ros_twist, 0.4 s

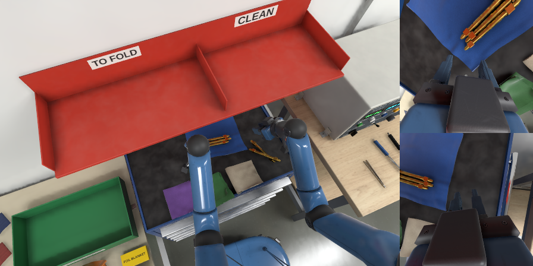R 634 -167 69, 53 20 -83, 36 -93 0, 26. L 620 115 56, 30 -5 -95, -81 -53 -23, 62. Base. Camera 249 197 991, 43 -11 -90, -29 -96 -2

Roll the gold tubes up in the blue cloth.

right_twist: {linear: {x: -0.126, y: -0.016, z: 0.006}, angular: {x: -0.06, y: 0.13, z: 0.36}}
right_gripper: {position: 0.026}
left_twist: {linear: {x: 0.029, y: -0.062, z: -0.004}, angular: {x: 0.04, y: 0.11, z: -0.57}}
left_gripper: {position: 0.062}
cmd_vel: {linear: {x: 0.000, y: 0.000}, angular: {z: 0.000}}
